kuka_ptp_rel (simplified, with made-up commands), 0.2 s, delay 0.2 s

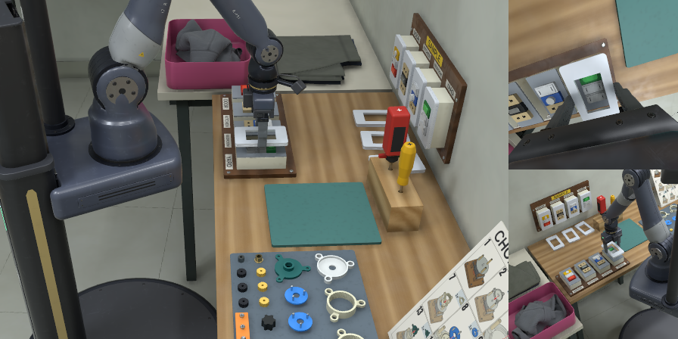R joints 9 31 115 0 34 15, 379 -52 95, -1 0 -100, -41 -91 0, 75. Torso joints 532. Base. Camera -271 -1237 943, 38 72 -58, 89 -46 2

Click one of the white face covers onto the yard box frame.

PTP_REL {A1 -0.05, A2 0.21, A3 0.10, A4 0.00, A5 -0.30, A6 0.05}
GRIP(64.7)
